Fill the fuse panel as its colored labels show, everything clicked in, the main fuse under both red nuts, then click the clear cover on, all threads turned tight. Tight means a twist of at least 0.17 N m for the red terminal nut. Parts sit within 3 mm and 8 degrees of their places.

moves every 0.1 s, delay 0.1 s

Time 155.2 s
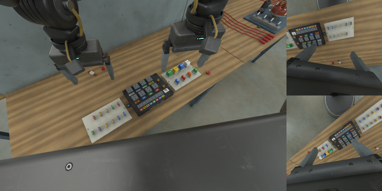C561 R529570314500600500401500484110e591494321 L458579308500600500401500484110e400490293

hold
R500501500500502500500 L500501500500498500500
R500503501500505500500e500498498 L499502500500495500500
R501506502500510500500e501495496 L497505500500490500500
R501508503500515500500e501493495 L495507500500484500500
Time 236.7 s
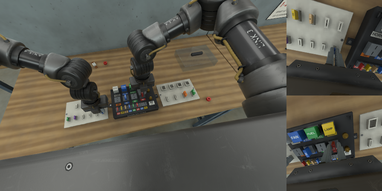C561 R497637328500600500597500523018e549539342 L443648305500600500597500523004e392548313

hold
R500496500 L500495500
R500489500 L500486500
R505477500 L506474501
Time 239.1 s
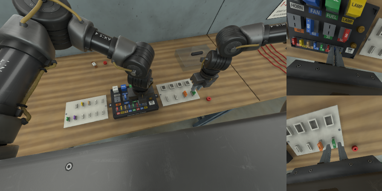C561 R572638335500600500597500523023e624540321 L496637313500600500597500523004e443540322

hold
hold
hold
hold
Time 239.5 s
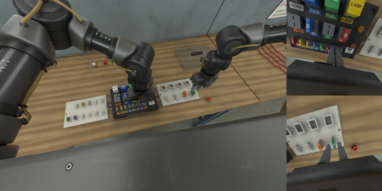C561 R572638335500600500597500523023e623540321 L496637313500600500597500523004e443540322

R498500499
hold
R499500500
hold
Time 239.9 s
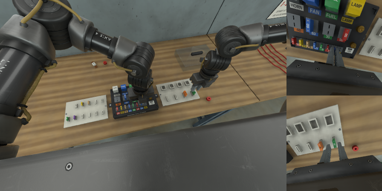C561 R572638335500600500597500523023e623540322 L496637313500600500597500523004e443540322

hold
L499501500
L499502500500501500500
L499503500
L499505500
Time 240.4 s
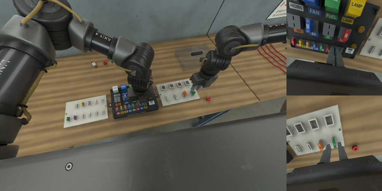C561 R572638335500600500597500523023e623540322 L496638313500600500597500522004e443540322

L500507500
L499511500
L499514500
L499517500
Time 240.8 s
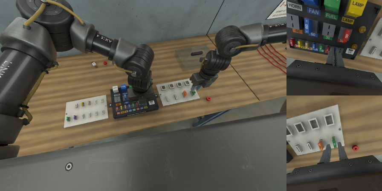C561 R572638335500600500597500523023e623540322 L496639314500600500597500522004e443541323

hold
L499514500500500500500
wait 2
R500503502 L499508500
R500506502 L499502500
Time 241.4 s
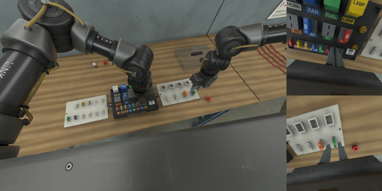C561 R572638335500600500597500523023e623540322 L496640314500600500597500523004e443542323

R500511501 L499500500
R500512500 L499498500
R500511499
R500507500
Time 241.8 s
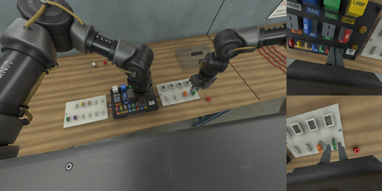C561 R572642335500600500597500523023e622542322 L496639313500600500597500522004e443542322

R500504500
hold
hold
hold
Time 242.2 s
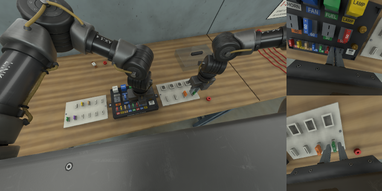C561 R572644335500600500597500523023e622544322 L496640313500600500597500522004e442542322

R499500499500500500477 L500498500500500500510
L500498500500500500509
hold
R500500500
hold
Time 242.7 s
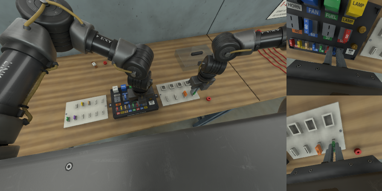C561 R572644335500600500597500523008e622544323 L496639313500600500597500523013e443542322

hold
R500496500 L499496500
R500488500 L498488500
R498476500 L489479500
R496462499 L473474500
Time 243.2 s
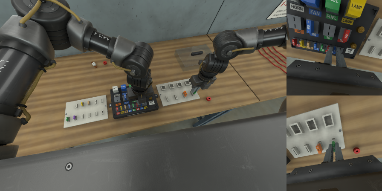C562 R572641335500600500597500523008e623543322 L495636313500600500597500522013e442540322

R485458498e492471502 L457480501e457479498
R468466496e475473514 L447493501e450489497
R454479496e460480525 L441503502500500500506e446498494
R447491495e451489529 L439508503e443503492
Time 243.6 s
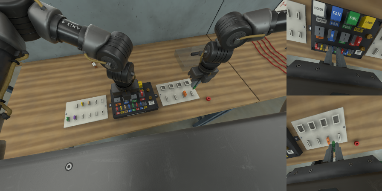C561 R563626334500600501597500523008e619533324 L477630314500600500597500522013e426533322

R445499494e447495529 L441508503e443504488
R446501494e445497526 L443507502e444504484
R446500494 L442507501e444504480
R446499494 L442507502e445504476
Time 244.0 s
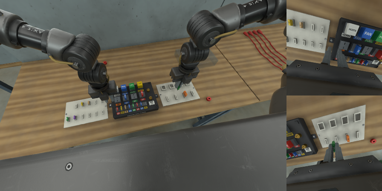C561 R541626332500600500597500523008e597529335 L453633315501600500597499522019e402534316

R445500493 L441508502e446505472
R446500494 L442507502e449504469
R446500494 L443507502e455504468
R446501494 L444508502
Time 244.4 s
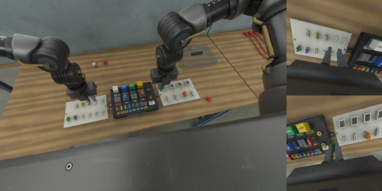C561 R518625329500600500597500523008e574528341 L429636316500600500597500522019e380536305

R446501494 L456510501
R446500494 L474514501
R451504495 L489513501
R458512496 L498507501
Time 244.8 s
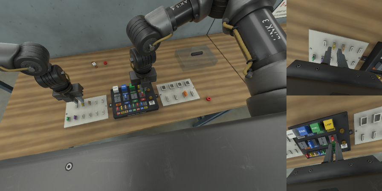C561 R496626327500600500597500523008e551530342 L413641316500600500597500522019e367539294

R472517497
R487517498
R498512499
R501506500
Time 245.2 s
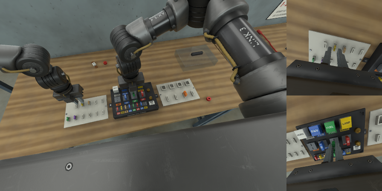C561 R486632325500600500597500523008e538536340 L413642316500600500597500522019e366541294

L501500500
hold
hold
hold
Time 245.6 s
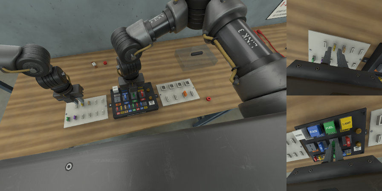C561 R486633325500600500597500523008e538537340 L413642316500600500597500522019e366541294

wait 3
R501500500
hold
R501500500
hold
hold
R500501500
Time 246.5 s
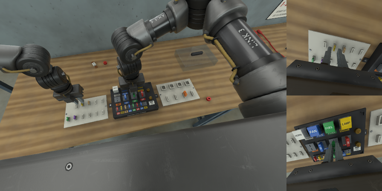C561 R486633325500600500597500523008e538537340 L413642316500600500597500522019e366541294

R500502500
R500504500
R500505500
R500507500
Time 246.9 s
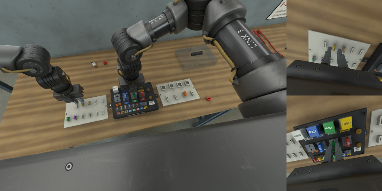C561 R486634325500600500597500523008e538537340 L413642316500600500597500522019e366541294

R500509500
R501510500
R501511500e498505500 L500500500
R501514500
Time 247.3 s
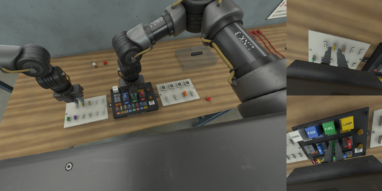C561 R486637326500600500597500523008e538539341 L413642316500600500597500522019e366541294

R501514500
R501514500
hold
hold
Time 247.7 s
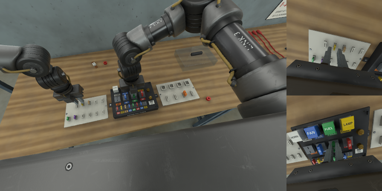C561 R486637326500600500597500523008e537540341 L413642317500600500597500522019e366541295

R501508500 L500504502
R501502500 L500507502
R501500500 L500510501
R501499500 L501509500
